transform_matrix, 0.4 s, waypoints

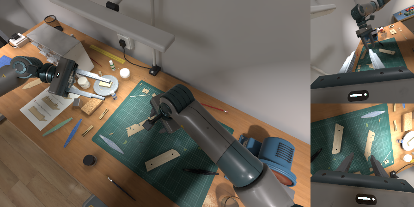R 536 147 171, -5 23 -97, 24 95 21, 67. L 455 342 306, 55 -78 -29, -83 -46 -32, 54. Base. Camera 385 -7 763, 31 34 -89, 71 -70 -2
right matrix: -0.969 0.243 -0.050 0.536 0.226 0.947 0.229 0.147 0.103 0.210 -0.972 0.171; gripper: 0.067
left matrix: -0.122 -0.827 0.549 0.455 -0.415 -0.460 -0.785 0.342 0.901 -0.324 -0.287 0.306; gripper: 0.054
base: 0.000 0.000 0.000

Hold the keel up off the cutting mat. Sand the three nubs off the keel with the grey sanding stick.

right matrix: -0.965 0.262 -0.019 0.555 0.260 0.962 0.082 0.197 0.040 0.075 -0.996 0.125; gripper: 0.068
left matrix: 0.065 -0.953 0.297 0.388 -0.621 -0.272 -0.736 0.321 0.781 -0.137 -0.609 0.136; gripper: 0.044
